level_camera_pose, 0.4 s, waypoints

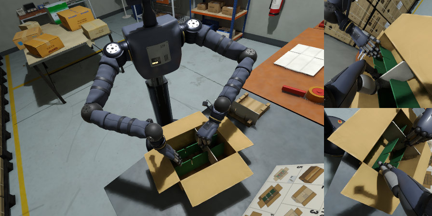R -120 733 362, -47 84 -26, 82 53 24, 30, tips 56 104 75, 26 143 97, 5 153 102, -17 145 98, -40 123 85. L 108 741 438, 4 96 -29, 87 11 49, 0, tips 15 -39 124, 25 -50 126, 7 -54 125, -10 -43 56, -22 -42 50. Base. Camera 862, -11 71 70, 99 15 0
R470683340453584474582553524030t500500500i500500500m500500500r500500500l500500500 L527685360504596471587511549000t500500500i500500500m500500500r500500500l500500500 B500500500

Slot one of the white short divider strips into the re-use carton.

Rt499500500l500500501 L527691360t503483494i496511495m499505498l501501500
